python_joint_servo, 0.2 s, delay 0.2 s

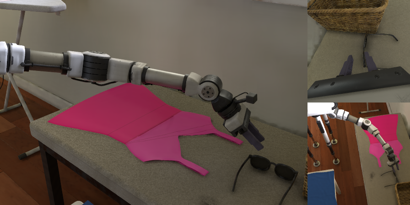R joints 20 76 82 48 105 40 2, 786 -621 591, 27 -67 -69, -93 -37 0, 36. Torso joints 384. Camera -39 -932 1140, 66 60 -45, 67 -74 0
arm.servo_j([0.351, 1.321, 1.433, 0.833, 1.831, 0.694, 0.027])
arm.gripper.move(0.036)
torso.move(0.384)

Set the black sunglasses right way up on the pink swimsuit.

arm.servo_j([0.410, 1.331, 1.377, 0.737, 1.718, 0.727, 0.230])
